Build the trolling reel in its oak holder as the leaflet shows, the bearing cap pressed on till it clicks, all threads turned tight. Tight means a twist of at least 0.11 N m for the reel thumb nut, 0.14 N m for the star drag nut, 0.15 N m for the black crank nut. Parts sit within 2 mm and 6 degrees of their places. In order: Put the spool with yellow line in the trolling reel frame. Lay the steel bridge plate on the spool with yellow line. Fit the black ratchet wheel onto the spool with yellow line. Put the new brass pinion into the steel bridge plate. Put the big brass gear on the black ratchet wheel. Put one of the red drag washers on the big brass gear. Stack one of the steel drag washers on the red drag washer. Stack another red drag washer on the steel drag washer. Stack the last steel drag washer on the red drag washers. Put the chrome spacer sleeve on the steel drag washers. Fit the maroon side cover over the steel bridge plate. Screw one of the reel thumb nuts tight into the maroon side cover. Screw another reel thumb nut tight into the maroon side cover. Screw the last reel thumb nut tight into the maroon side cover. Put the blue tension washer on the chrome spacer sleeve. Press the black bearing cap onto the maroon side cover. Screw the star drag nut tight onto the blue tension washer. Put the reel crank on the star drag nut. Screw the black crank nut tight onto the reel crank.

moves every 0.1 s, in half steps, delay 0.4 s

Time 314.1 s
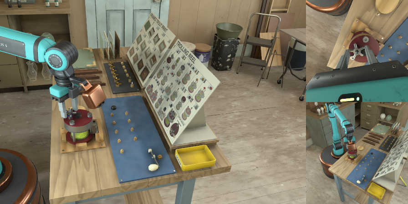C533 R427654465500600501560499580046

R497498500499642501500
R497498500500642500500
R497498500500642500500
R497498500500642500500
R497498500501642501500
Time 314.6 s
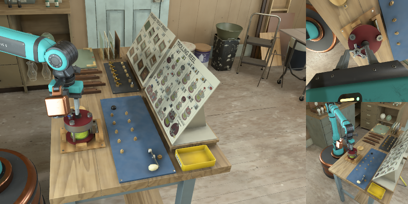C533 R427654465500600500600500499046

R497498500501634501500
R497498500501596501500
R496498501500552500511
hold
hold
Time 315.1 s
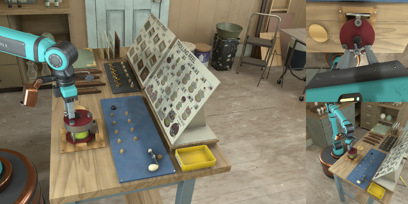C533 R427654465500600500540500409046

R497496500
R497496500500492500500
R497496500500456500500
R497498500500414500500
R497498500500382500500
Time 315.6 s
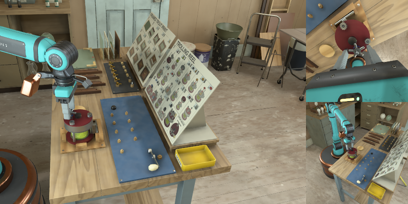C533 R427654465500600500498500400057

R497498500500370500500
R497498500500368500500
R497496500500368500500
R497498500500368500500
R497496500500368500500
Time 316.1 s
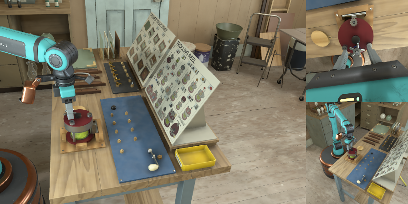C533 R427654465500600500545500411057

R497498500499368499500
R497496500500368497500
R497498500500368497500
R497498500500368500500
R497498500500368500500
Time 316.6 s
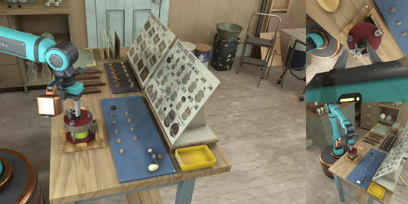C533 R427654465499600500599501486057

R499498501500368500500
R497496500501368499500
R496496501501368499500
R496496501501368499500
R497498500500368500500
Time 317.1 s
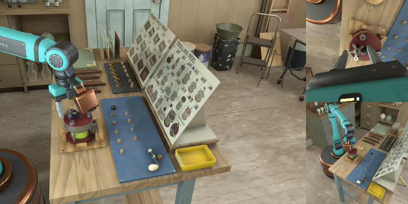C533 R427654465499600500567501574057

R497498500500368500500
R497498500500368500500
R497498500500368500500
R497498500500368500500
R497498500501368501500
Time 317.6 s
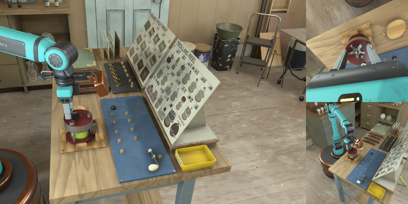C533 R427654465500600500477500597057

R497496500501368501500
R497496500501368501500
R499498501500374500500
R499498501500410500500
R499498501500452500500
